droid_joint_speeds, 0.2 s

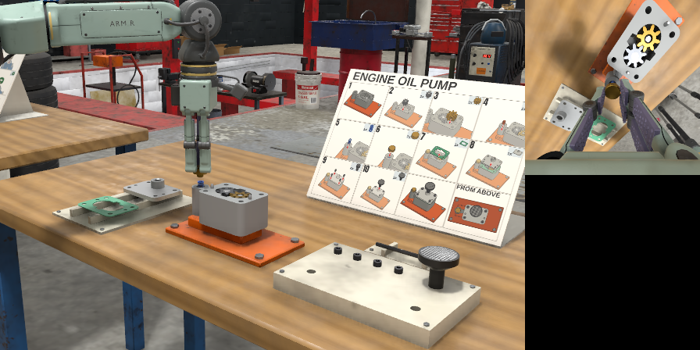R joints -79 109 90 84 -110 -92 -156, 686 324 132, 0 -1 -100, -49 -87 1, 24. Torso joints 617. Base. Camera 334 -716 420, 40 87 -28, 91 -41 1

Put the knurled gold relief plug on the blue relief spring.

[0.00, -0.02, 0.02, 0.01, 0.02, 0.02, -0.03, 0.87, 0.000, 0.000, 0.000, 0.00]
